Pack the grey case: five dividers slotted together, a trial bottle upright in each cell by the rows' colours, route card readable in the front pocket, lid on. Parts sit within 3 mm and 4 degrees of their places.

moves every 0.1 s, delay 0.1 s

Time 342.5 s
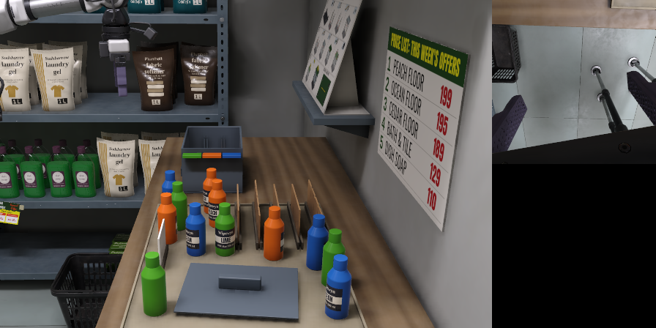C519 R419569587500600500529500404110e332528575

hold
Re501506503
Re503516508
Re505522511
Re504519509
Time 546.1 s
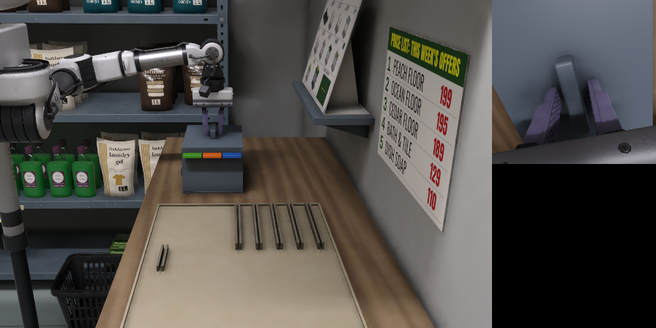C519 R476607619500600501400500497031e388560604

R500490500e501493500
R500482500e501487499
R500476500e500485498
R494470499
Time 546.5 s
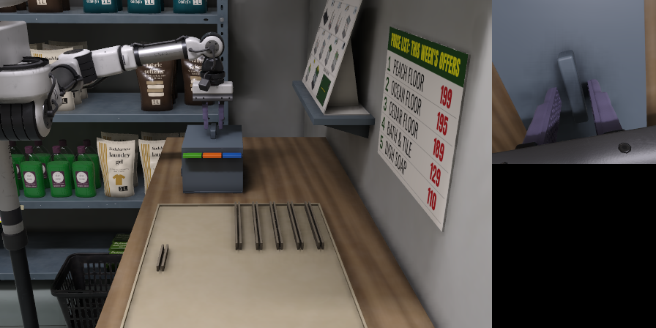C519 R476601619500600501400500497031e388557604

R484463499e488481498
R471466500e473470495
R460478500e461476494
R461489499e462491495
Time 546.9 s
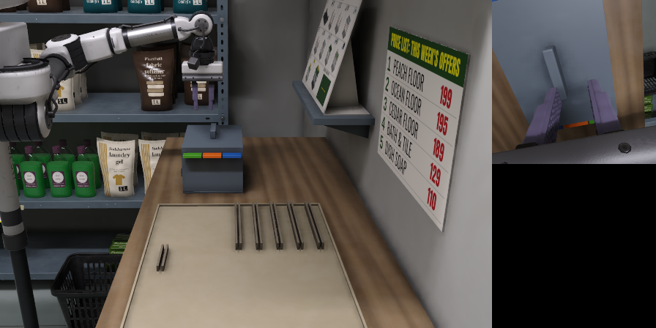C519 R467587619500600501400500497031e382548603

R472496499e474499497
R484500500e485501498
R493501500
hold
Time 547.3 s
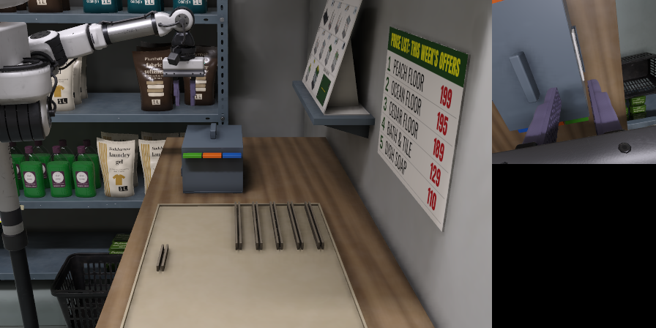C519 R456585619500600501400500497031e370546601

hold
hold
hold
hold
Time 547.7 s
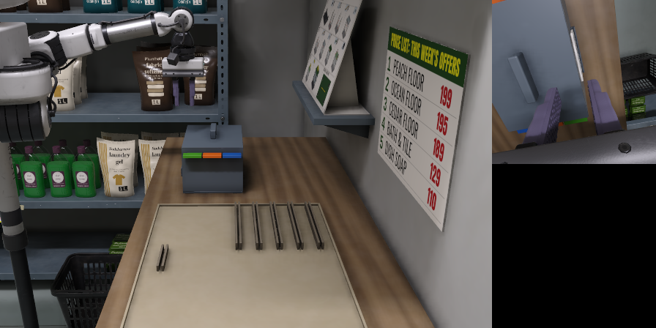C519 R456585619500600501400500497031e369546601

hold
hold
hold
hold
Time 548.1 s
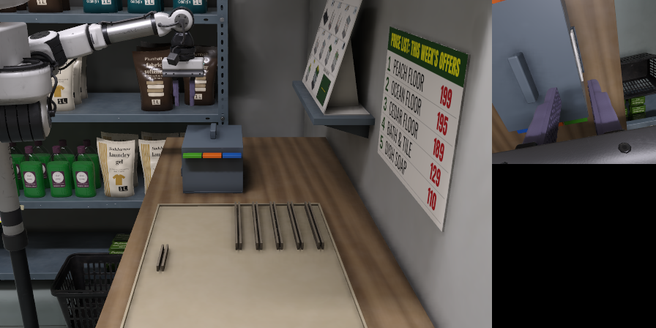C519 R456586619500600501400500497031e369546601

done
